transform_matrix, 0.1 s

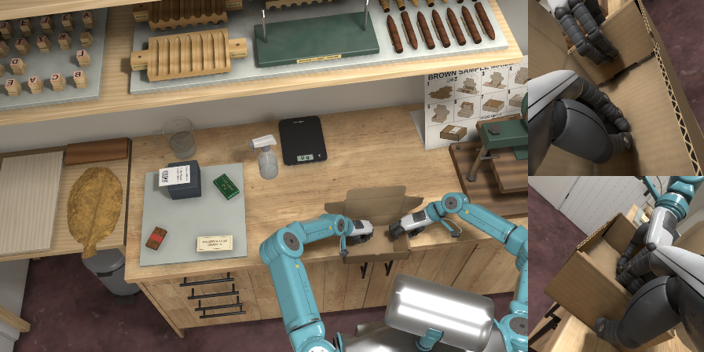R 496 -116 41, 0 19 -98, 2 98 19, 31, tips 16 27 123, 21 73 125, 4 73 125. L 507 26 16, 1 -3 -100, -33 94 -3, 3, tips 16 -39 123, 21 -57 124, 5 -58 125. Base. Camera -240 290 1676, 54 2 -84, -8 -99 -8
right matrix: -1.000 0.022 -0.001 0.496 0.022 0.982 0.187 -0.116 0.006 0.187 -0.982 0.041; gripper: 0.031; thumb: 0.016 0.027 0.123; index: 0.021 0.073 0.125; middle: 0.004 0.073 0.125
left matrix: -0.944 -0.330 0.014 0.507 -0.330 0.943 -0.031 0.026 -0.003 -0.034 -0.999 0.016; gripper: 0.003; thumb: 0.016 -0.039 0.123; index: 0.021 -0.057 0.124; middle: 0.005 -0.058 0.125
base: 0.000 0.000 0.000

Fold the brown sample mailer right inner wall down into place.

right matrix: -1.000 0.023 -0.004 0.497 0.022 0.976 0.215 -0.121 0.009 0.215 -0.977 0.039; gripper: 0.024; thumb: 0.016 0.030 0.123; index: 0.021 0.068 0.125; middle: 0.004 0.069 0.125
left matrix: -0.945 -0.326 0.011 0.506 -0.326 0.945 -0.031 0.026 0.000 -0.033 -0.999 0.005; gripper: 0.005; thumb: 0.015 -0.037 0.124; middle: 0.005 -0.058 0.124
